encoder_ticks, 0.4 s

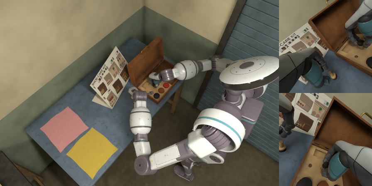R joints 41 41 -53 119 17 -92 73, 579 -149 81, -5 2 -100, 95 -29 -6, 19, tips 22 38 153, 29 78 154, 6 77 153. L joints 43 34 -49 111 30 -72 29, 629 55 99, 0 0 -100, -90 43 0, 24, tips 22 -36 153, 30 -80 154, 6 -81 155. Torso joints 554. Base. Camera 105 748 1608, 30 -43 -85, -83 -56 0
2514,2513,1442,3401,2237,1005,2879,19,22,38,153,29,78,154,6,77,153,2536,2441,1493,3315,2394,1233,2382,24,22,-36,153,30,-80,154,6,-81,155,554,0,0,2048

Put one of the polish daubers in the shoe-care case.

2514,2512,1442,3401,2238,1003,2879,4,24,50,149,29,66,150,6,76,152,2525,2418,1480,3278,2368,1262,2378,24,22,-36,153,30,-81,154,6,-81,154,554,0,0,2048
